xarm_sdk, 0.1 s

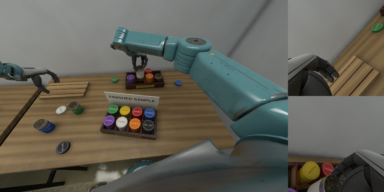R 639 -181 154, -3 -3 -100, 47 -88 1, 46, tips 15 15 125, 21 76 126, 4 76 125. L 657 316 144, 0 0 -100, -92 38 0, 65, tips 15 -7 125, 22 -87 125, 4 -86 125. Base. Head -20 51. Camera 139 -26 516, 58 -21 -78, -35 -94 0
right.set_servo_cartesian([638.6, -181.4, 153.6, 179.3, 2.1, 28.3])
right.set_gripper_position(404)
right.move_thumb(15.5, 15.3, 125.0)
right.move_index(21.4, 75.9, 125.8)
right.move_middle(3.8, 76.0, 125.4)
left.set_servo_cartesian([657.4, 315.7, 143.5, 180.0, -0.2, -112.4])
left.set_gripper_position(571)
left.move_thumb(15.3, -6.8, 124.6)
left.move_index(21.6, -86.7, 125.5)
left.move_middle(4.2, -86.0, 125.3)
base.move(0.0, 0.0, 0.0)
head.move(-20.2, 51.5)

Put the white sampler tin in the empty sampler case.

right.set_servo_cartesian([639.2, -181.6, 137.2, 179.2, 2.1, 28.2])
right.set_gripper_position(372)
right.move_thumb(15.4, 18.2, 124.8)
right.move_index(21.3, 74.8, 125.7)
right.move_middle(3.8, 74.9, 125.2)
left.set_servo_cartesian([657.3, 315.5, 143.4, 180.0, -0.2, -112.4])
left.set_gripper_position(573)
left.move_thumb(15.3, -6.9, 124.6)
left.move_middle(4.3, -86.1, 125.3)
base.move(0.0, -0.2, 0.0)
